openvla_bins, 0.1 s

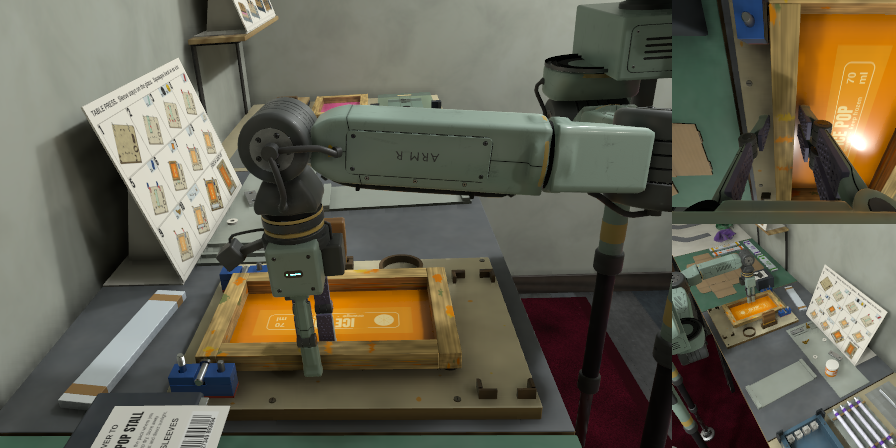R -25 140 652, 11 90 41, 7 -42 90, 36. Base. Camera 454, -7 -90 -42

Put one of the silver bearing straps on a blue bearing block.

127 122 125 128 128 128 76 128 128 128
